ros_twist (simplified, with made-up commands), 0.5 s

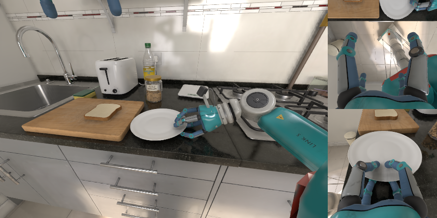R 362 -279 24, 69 56 -46, 19 -75 -63, 21, tips 0 -17 123, 16 0 123, 0 18 124, -17 0 123. L 351 -49 305, 0 0 -100, 0 -100 0, 126, tips 0 73 123, 73 0 123, 0 -73 123, -73 0 123. Camera 148 -55 255, 70 -52 -48, -60 -80 0

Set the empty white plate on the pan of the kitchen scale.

right_twist: {linear: {x: 0.030, y: 0.025, z: 0.003}, angular: {x: 0.00, y: 0.00, z: 0.00}}
right_gripper: {position: 0.020}
right_thumb: {thumb_x: 0.000, thumb_y: 0.000, thumb_z: 0.000}
right_index: {index_x: 0.000, index_y: 0.000, index_z: 0.000}
right_middle: {middle_x: 0.000, middle_y: -0.002, middle_z: 0.000}
right_ring: {ring_x: 0.000, ring_y: 0.000, ring_z: 0.000}
left_twist: {linear: {x: 0.000, y: 0.000, z: 0.000}, angular: {x: 0.00, y: 0.00, z: 0.00}}
left_gripper: {position: 0.126}
left_thumb: {thumb_x: 0.000, thumb_y: 0.000, thumb_z: 0.000}
left_index: {index_x: 0.000, index_y: 0.000, index_z: 0.000}
left_middle: {middle_x: 0.000, middle_y: 0.000, middle_z: 0.000}
left_ring: {ring_x: 0.000, ring_y: 0.000, ring_z: 0.000}
